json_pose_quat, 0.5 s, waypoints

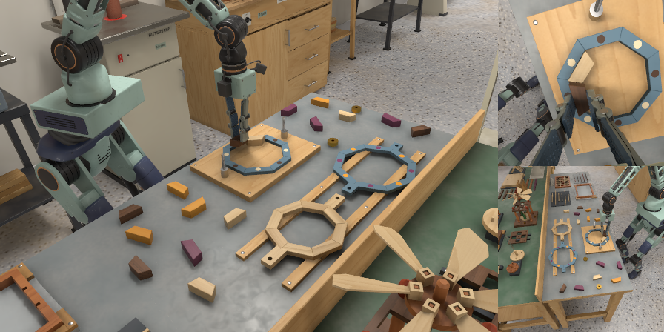R 516 24 73, 0 0 -100, 95 -33 0, 23. Base. Camera 973 -901 662, -35 75 -56, 92 39 -5
{"arm": {"position": [0.516, 0.024, 0.073], "rotation": [0.002, 0.814, 0.580, 0.002], "gripper": 0.023}, "base": [0.000, 0.000, 0.000]}

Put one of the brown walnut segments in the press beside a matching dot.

{"arm": {"position": [0.513, 0.027, 0.055], "gripper": 0.012}}
